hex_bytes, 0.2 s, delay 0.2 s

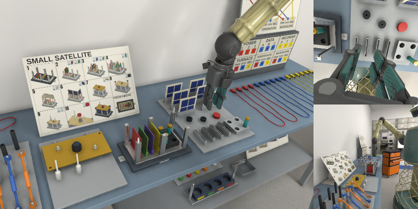R 264 546 817, -1 100 0, 95 1 31, 30. Camera 1518, 5 57 82, 100 -9 0

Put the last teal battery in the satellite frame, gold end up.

7AAA477FB7F67F06A1BC5
